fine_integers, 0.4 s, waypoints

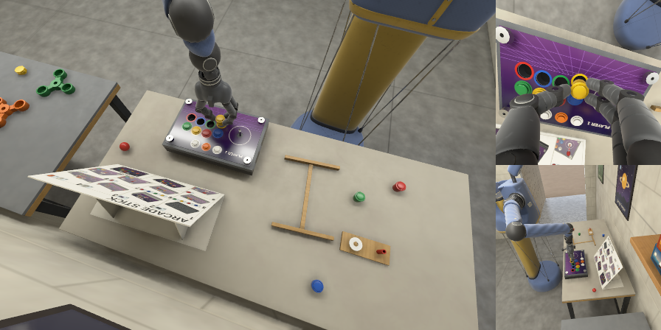R 584 -469 105, -1 0 -100, -30 95 0, 24, tips 0 -24 176, 15 23 178, -15 23 178. Base. Camera 971 -183 765, -36 -17 -92, -40 92 -1
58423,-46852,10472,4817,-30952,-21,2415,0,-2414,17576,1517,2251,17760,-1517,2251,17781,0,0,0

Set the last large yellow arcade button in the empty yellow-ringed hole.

58395,-46814,10296,4803,-30986,11,959,0,-1806,17349,1517,1677,17581,-1517,1677,17601,-1,-2,-2
